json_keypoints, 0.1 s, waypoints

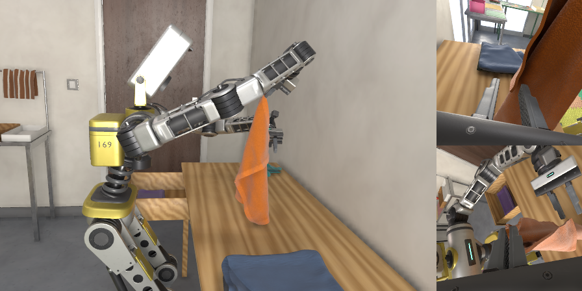R 477 -69 1266, -35 66 -67, 80 -16 -58, 3. L 525 -34 1059, -16 -93 -34, -98 18 -1, 29. Base. Camera 171 -1209 1363, 13 96 -24, 99 -12 5
{"right": {"points": [518.6, -148.3, 1345.9, 467.2, -67.6, 1272.5, 485.9, -71.4, 1259.0]}, "left": {"points": [545.1, 76.8, 1099.6, 501.1, -29.8, 1058.5, 549.7, -38.6, 1058.8]}, "base": [0.0, 0.0, 0.000]}

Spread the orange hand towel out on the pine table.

{"right": {"points": [518.4, -148.6, 1346.3, 468.9, -67.9, 1271.8, 485.0, -71.2, 1260.4]}, "left": {"points": [540.2, 60.6, 1093.9, 499.5, -47.4, 1052.8, 548.3, -54.6, 1053.0]}, "base": [0.0, 0.0, -0.001]}
